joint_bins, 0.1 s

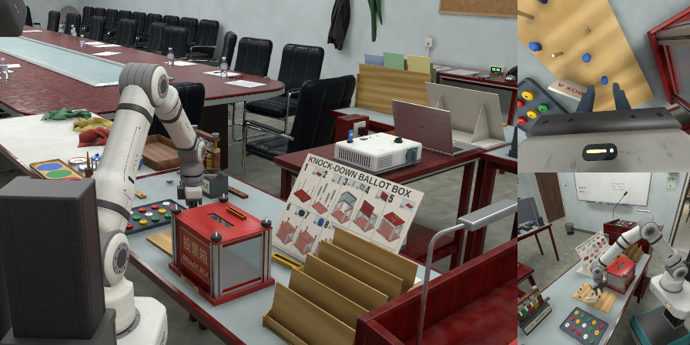R joints 14 34 102 0 44 64, 585 -128 64, 0 0 -100, -98 -22 0, 33. Torso joints 447. Base. Camera -964 -350 755, 95 1 -32, 2 -100 2

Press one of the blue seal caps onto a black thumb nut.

128 128 128 128 128 128 70 128 128 128 128
